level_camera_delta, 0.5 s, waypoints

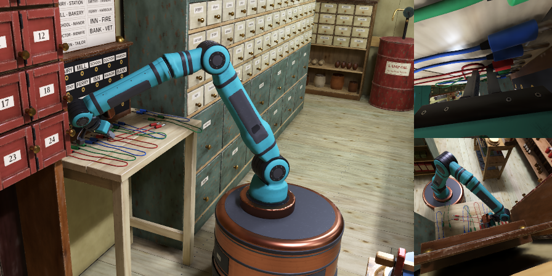R -377 660 1685, 34 64 69, -90 0 44, 16. Camera 678, 1 36 93, 100 -4 0

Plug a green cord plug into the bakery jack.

R500503500500500500484
